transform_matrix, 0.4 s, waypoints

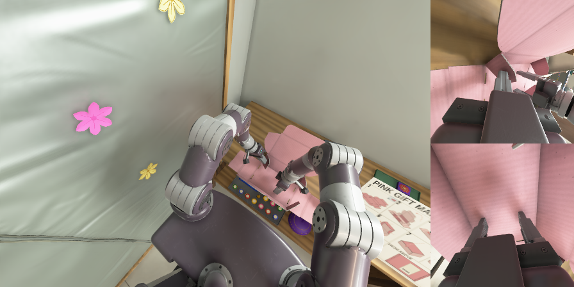R 441 -41 775, 0 0 -100, 100 1 0, 69. L 497 98 820, 23 -63 -74, -6 -77 64, 0. Base. Head 39 56. Camera -5 46 1630, 43 35 -83, 63 -78 0
right matrix: -0.011 1.000 -0.001 0.441 1.000 0.011 -0.001 -0.041 -0.001 -0.001 -1.000 0.775; gripper: 0.069
left matrix: 0.970 -0.065 0.233 0.497 0.100 -0.769 -0.631 0.098 0.220 0.636 -0.740 0.820; gripper: 0.000
base: 0.000 0.000 0.000
head: 0.680 0.982

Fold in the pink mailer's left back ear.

right matrix: -0.013 1.000 -0.008 0.441 1.000 0.013 -0.004 -0.042 -0.004 -0.008 -1.000 0.768; gripper: 0.070
left matrix: 0.955 -0.085 0.285 0.514 0.113 -0.783 -0.612 0.072 0.274 0.617 -0.738 0.796
